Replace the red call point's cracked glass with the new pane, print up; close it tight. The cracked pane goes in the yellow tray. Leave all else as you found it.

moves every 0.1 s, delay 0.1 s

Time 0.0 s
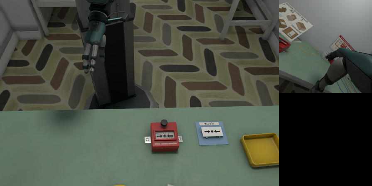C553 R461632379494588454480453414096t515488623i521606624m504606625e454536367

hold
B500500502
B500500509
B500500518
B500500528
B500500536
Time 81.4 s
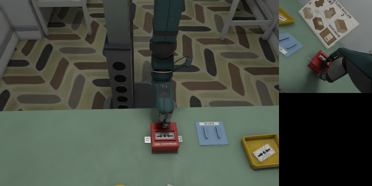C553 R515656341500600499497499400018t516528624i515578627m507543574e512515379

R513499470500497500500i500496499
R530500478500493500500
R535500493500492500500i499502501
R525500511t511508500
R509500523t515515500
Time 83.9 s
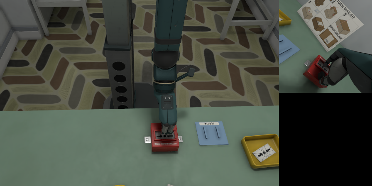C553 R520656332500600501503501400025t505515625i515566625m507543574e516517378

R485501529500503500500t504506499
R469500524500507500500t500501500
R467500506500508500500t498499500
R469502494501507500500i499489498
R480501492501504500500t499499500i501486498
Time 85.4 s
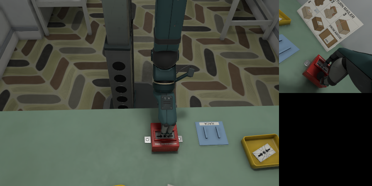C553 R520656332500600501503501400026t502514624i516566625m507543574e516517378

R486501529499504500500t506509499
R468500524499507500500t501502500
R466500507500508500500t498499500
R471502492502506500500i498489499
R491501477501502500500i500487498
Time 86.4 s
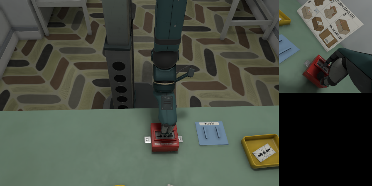C553 R520656332500600501502501400026t501514624i515566625m507543574e516517378

R487501529500503500500t506509499
R468500523500507500500t500502500
R466500506500508500500t498498500
R471501492501507500500i499489498
R491500477501502500500i500487498
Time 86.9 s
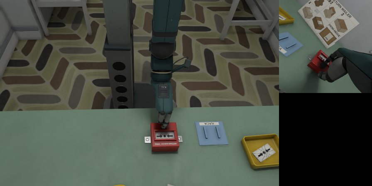C553 R515656341500600499497499400017t516528624i515577627m507543574e512516379

R513500469500497500500i500497499
R530500477500493500500
R535500493500492500500i500502500
R525500511t512508500
R509500524t516516500
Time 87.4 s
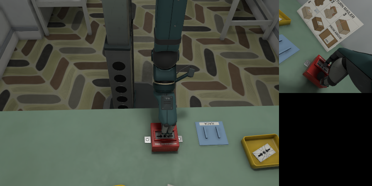C553 R520656332500600501502501400026t502514624i515566625m507543574e516517378

R486501529500503500500t506508499
R468500523500507500500t500502500
R466500506500508500500t498499500
R471501492501507500500i499489499
R491500477500502500500i500487498
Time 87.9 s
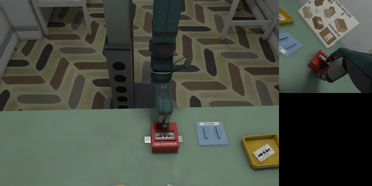C553 R515656341500600500497500400017t516528624i515577626m507543574e512516379

R514500469500497500500i500496499
R530500477500493501500i499500500
R534499493500492500500i500502501
R525500512t512508501
R511500525t520513501
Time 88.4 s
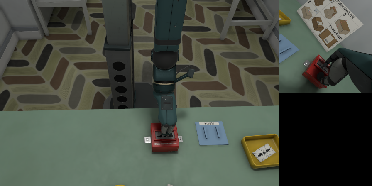C553 R519656332500600500502500400024t498516623i515566625m507543574e516517378

R487501529500503500500t510510500
R468500524500507500500t501502500
R465500506500508500500t498499500
R469501490501507500500i497493498
R486501477501502500500i498485498
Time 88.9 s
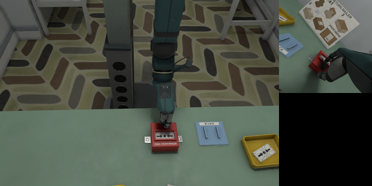C553 R516656341500600499497499400018t517528625i517579627m507543574e513516379

R511499469500497500500i499495499
R530500478500493500500i500499500
R535500494500492500500i500501500
R525499512t512507500
R511499526t521511501i500501500
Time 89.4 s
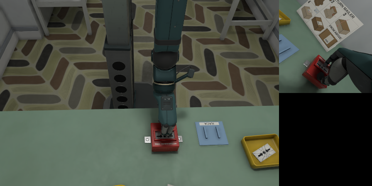C553 R519657332500600500502500400021t495519622i515566625m507543574e515518378

R489500528500504500500t517513499
R469501523500507500500t504503500
R464500506500508500500t499499500
R466501492501507500500
R471501492501506500500t498498500i495487498
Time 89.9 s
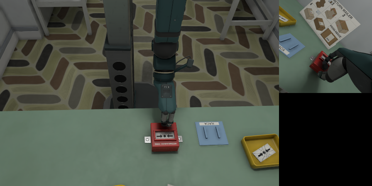C553 R518656341500600499498499400017t518529624i520577627m507543574e514516379

R486499496
Ri499498500
R501500500i500501500
hold
R499500500
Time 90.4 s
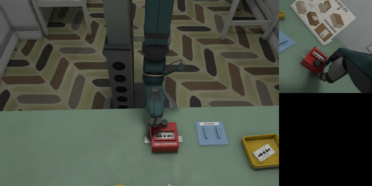C553 R510656339500600500493500400013t516527624i515566625m507543574e509516379

R500493500t499488500i500513500
R501481500t499476500i500525500
R497468505t500466500i500534500
R492459513500502500500t500471499i500527498
R488457521500503500500
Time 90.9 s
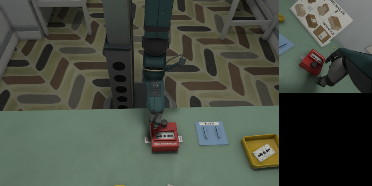C553 R509649340500600500493500400047t515505625i515591626m507543574e508509380

R484462527500504500500
R484472526501504500500
R487481520501504500500
R491488512
R496495506
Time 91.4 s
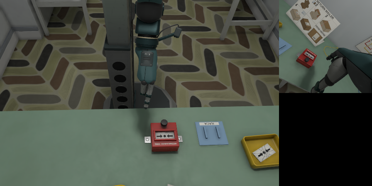C553 R503632351500600500486500401070t515488623i515603625m507543574e504491389

hold
hold
hold
hold
hold
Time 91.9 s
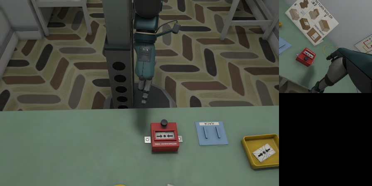C553 R502630353500600500486500401070t515488623i515603625m507543574e504490390

hold
hold
hold
hold
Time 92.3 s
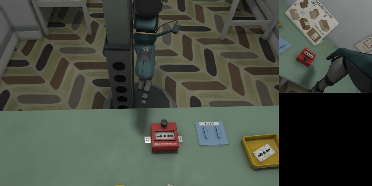C553 R502630353500600500486500401070t515488623i515603625m507543574e504490390

hold
hold
hold
hold
hold
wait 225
done
